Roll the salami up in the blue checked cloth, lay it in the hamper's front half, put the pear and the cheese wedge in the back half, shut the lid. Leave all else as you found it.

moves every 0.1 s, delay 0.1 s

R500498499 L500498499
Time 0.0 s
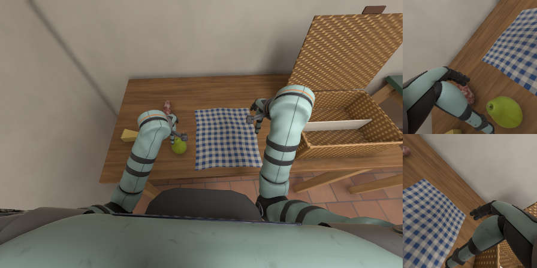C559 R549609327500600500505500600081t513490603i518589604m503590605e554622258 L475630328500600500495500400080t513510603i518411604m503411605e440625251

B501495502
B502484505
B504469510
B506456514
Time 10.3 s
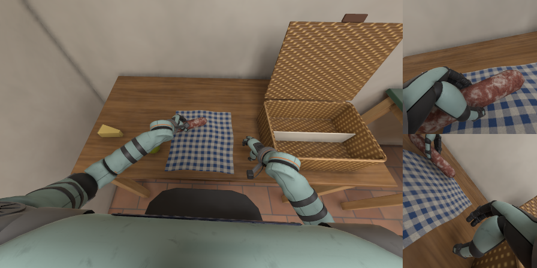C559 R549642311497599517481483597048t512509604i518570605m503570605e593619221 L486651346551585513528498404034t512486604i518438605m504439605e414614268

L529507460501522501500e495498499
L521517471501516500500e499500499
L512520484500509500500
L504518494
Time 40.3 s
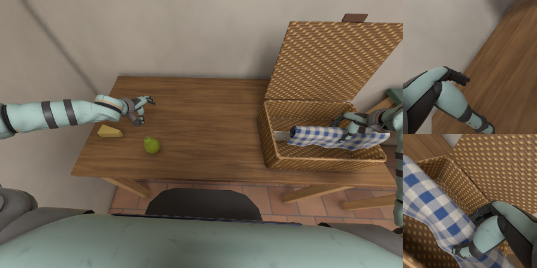C559 R622616317500599487504513599039t513508604i518560606m503559606e618602235 L444630351506598516468517407080t513511603i518411604m504410605e380560281

R499524501499499500500
R499540500e478521497
R499549500
R499551499
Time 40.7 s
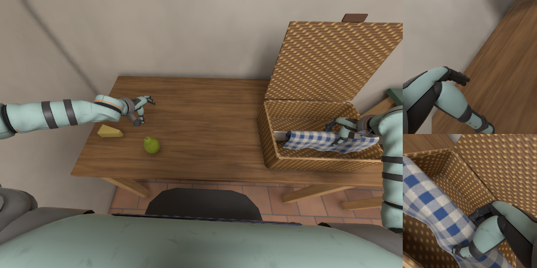C559 R622627317499599486503514599039t513508604i518560606m503559606e613607234 L444630352506598516468517407080t513511603i518411604m504410605e380560281

R499548498499500500500
R499541495496500500500
R500531493492500500500e492506504
R500523493492500500500
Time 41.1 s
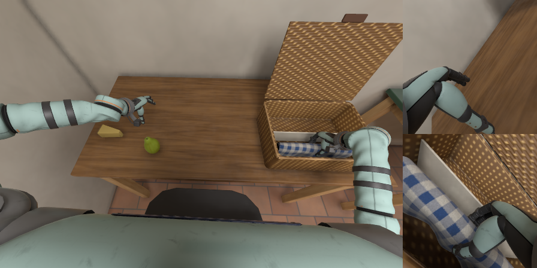C559 R621649317499598483503517598039t513508604i518560606m503559606e605614232 L444630352506598516468517407080t513511603i518411604m504410605e380560282

R499517496495500500500i499484496
R499511498497500500500
hold
hold
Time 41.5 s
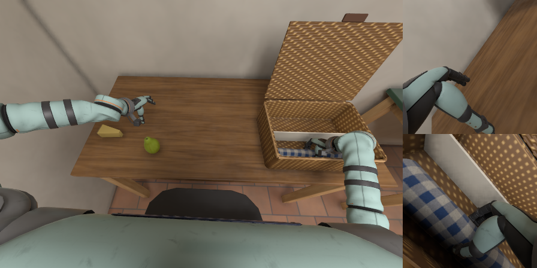C559 R621658314499597474503526597039t513508604i518560606m503559606e603615234 L444630351506598516468517407080t513511603i518411604m504410605e380560281

R500497499
hold
hold
Rt501521498i499487497m500493498 Lt500490501i500505501m500506500
Rt500507501i500502501m500506500 Li500511501m500512500
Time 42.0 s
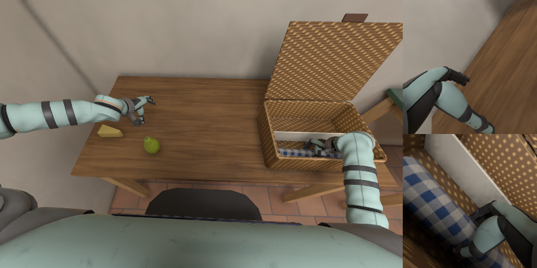C559 R621658314499597474503526596039t513508604i518560606m503559606e603615234 L444630351506598516468517407080t513511603i518411604m504410605e380560281

Rt500490501i500519501m500521500 Lt500492501i500506501
Rt500484499i500522499m500522499 Lt500496500i500504500m500504500
Rt500483498i500521497m500520498 Lt500496501i500501500
Rt500491499i500511498 Lt500491501i500504501m500501500
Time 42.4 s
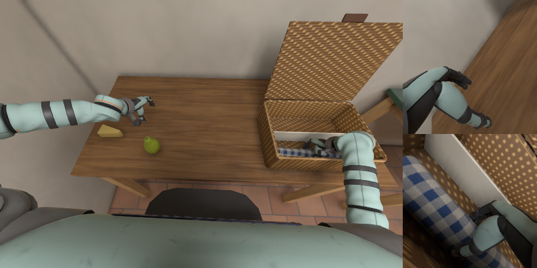C559 R621657315499597474503526596062t513501606i518576607m503576607e603615234 L444630352506598516468517407068t513501604i517420606m504421605e380560282

Rm501508499 Lt500499500i500499500m500500499
Lt500496500i500502500m500502500
Ri500499500 Lt500492500i500505500m500503500
Rm500504500 Lt500503499i500500499m500501500
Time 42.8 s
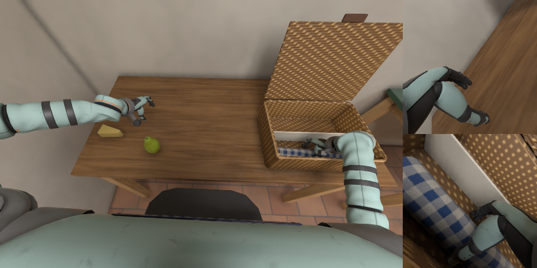C559 R621657315499597474503526597081t513492604i518587605m504586605e604615234 L444630352506598516468517407062t513496605i517422606m504421605e381560282

hold
R500499499500500500500
Lt500504500
hold
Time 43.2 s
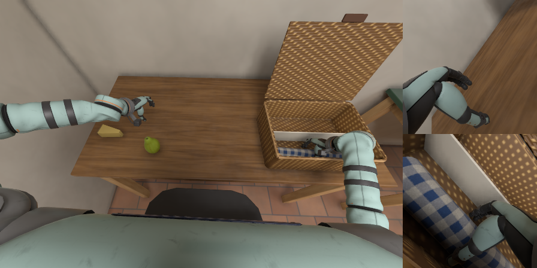C559 R621657315499597474503526597081t513492604i518586605m504587605e604615234 L444630352506598516468517407063t513498604i517422605m504422605e381560282

R500490499m500502500
R500474499
R497457499m500498500
R491445499500499501500m500497500
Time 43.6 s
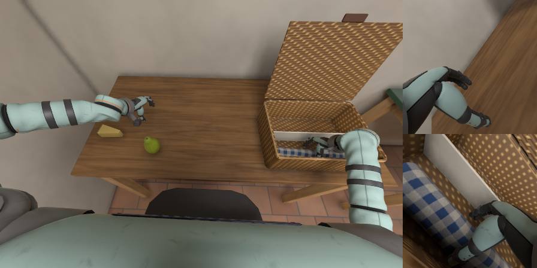C559 R621652315499597474503526597081t513492604i518586605m504589605e605613234 L444630352506598516468517407065t513500604i517422605m504422605e380560282

R480442500500497502500e517486508
R467446501500495503500e515486511
R455456502500494504500e513487513
R445467503500492505500e509490516
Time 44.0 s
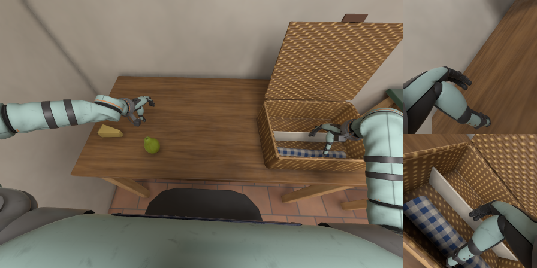C559 R613629315498597475499525597081t513492604i518586605m504587605e612608236 L444630352506598517468517407065t513500604i517422605m504422605e380560282

R440478503500491505500e503495518
R437486502501491506500e496500520
R435493502501491506500e489505522
R435498503501490506500e483509525
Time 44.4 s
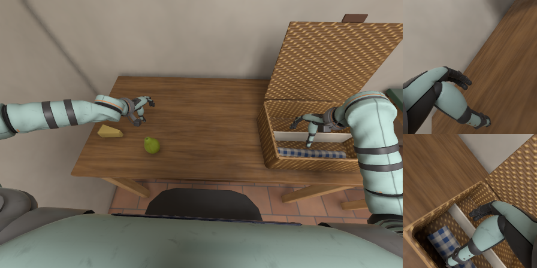C559 R588619317496597475485524596081t513492604i518586605m504587605e614605244 L444630352506598516468517407065t513500604i517422605m504422605e380560282

R435500503501490506500e477512525
R435502503501491506500e471514524
R434504503501491506500e467514523
R434505503500491506500e463514522
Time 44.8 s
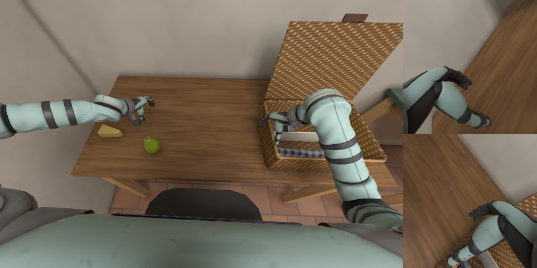C559 R559619318492597475470521593081t513492604i518586605m504587605e604610255 L444630351506598516468517407065t513500604i517422605m504422605e380560281

R435504503501490506500e460513521
R435503503501490506500e459511518
R435504502501491506500e457509516 L494500498
R435504502501491506500e457506514 L483502497499499500500
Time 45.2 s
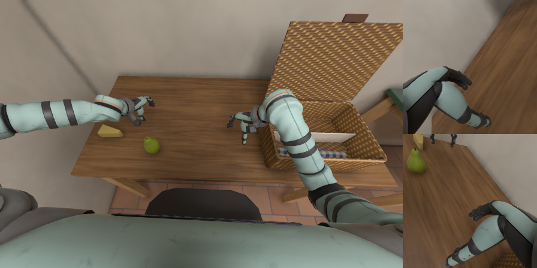C559 R531622320488596474456518588081t513492604i518586605m504586605e588615264 L444630351506598516468517407065t513500604i517422605m504422605e381560281

R434504502501491506500e465499519 L471505496497498501500
R434503503502490506500e475491525 L461507495496497501500
R435504503502490506500e483483532 L456508495496497501500
R436504503501491507500e485475537 L454508495496497501500
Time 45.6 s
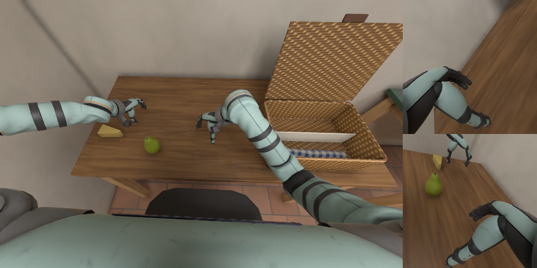C559 R502624321485595474442513581081t513492604i518586605m504586605e573614273 L432633350505599513470514406065t513500604i517422605m504422605e378556277

R437504503501491507500e482470538 L454509495496496501500
R436504503501491506500e475467537 L454509494496496502500
R437506503501491506500e464472528 L453509494496496502500
R437508503502491506500e452482513 L453509494496496501500
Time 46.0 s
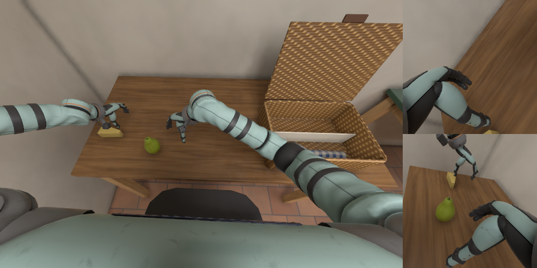C559 R474627323481594472431508572081t513492604i518586605m504586605e564601290 L411638348503600507475507403065t513500604i517422605m504422605e375551272

R442515502502492506500e451485505 L457510494496497501500
R452528500501493505500e458481505 L463511495497498502500
R468533501501495504500e468483504 L474512497498498502500
R487529502e481491501 L487513498
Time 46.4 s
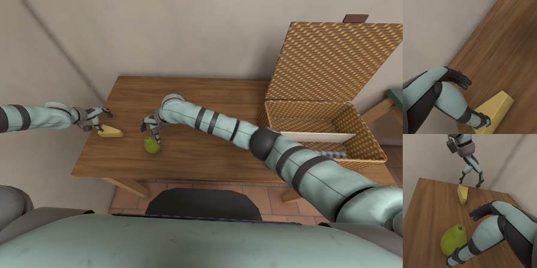C559 R449635324479593470422503562081t513492604i518586605m504586605e546593294 L392643346501600502479502402065t513500604i517422605m504422605e376546273

R498519501e491497499 L497510498
R501507499e496499499
Re498499499
hold
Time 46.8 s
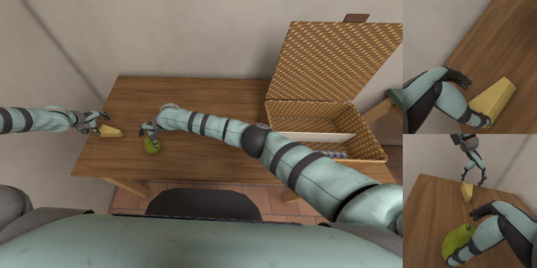C559 R445644324477593470421501561081t513492604i518586605m504586605e541590294 L388647345500600501480501402065t513500604i517422605m504422605e377548275

hold
R502513499t500506500i500493500m500495500e495500498 L502513498499500500500t500495500i500506500m500505500
R503527499501501500500e492500497 L502527498
R502528499t500506500m500495500e490499495 L502527499t500495500i500506500m500505500
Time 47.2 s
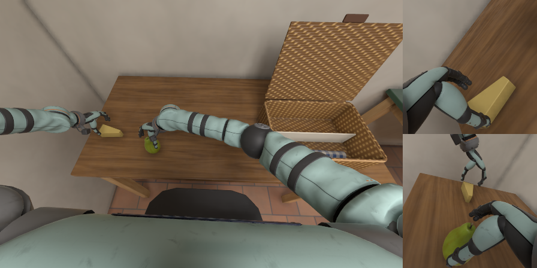C559 R445647325477593470421500561078t513494604i518584605m504585605e540590294 L388650345500600500480500402063t513499604i517423605m504423605e377550276

R501521499t500505500i500494500m500495500e488500495 L501521499500499500500t500495500i500506500m500505500
R501510499t500506500i500494500m500495500e492500496 L501511498t500495500i500506500m500505500
R502502498t500506500i500494500m500495500e496500498 Lt500495500i500506500m500505500
R502498498t500501500i500499500m500495500 Lt500495500i500505500m500505500
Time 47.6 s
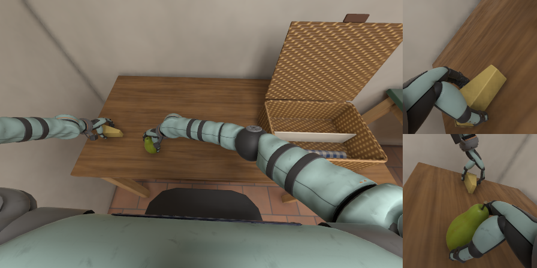C559 R446656324477593471421500562064t513501604i518576605m504578605e537590292 L389660345501600499481499402049t513493604i517431605m504430605e379559276

Rm500499500 Lt500495500i500505500m500505500
Rt500507500i500495500m500499500 Lt500496500i500505500m500505500
Rt500513500i500492500m500498500 Lt500496500i500504500m500505500
Rt500517500i500490500m500496500 Lt500499500i501500500m499500500
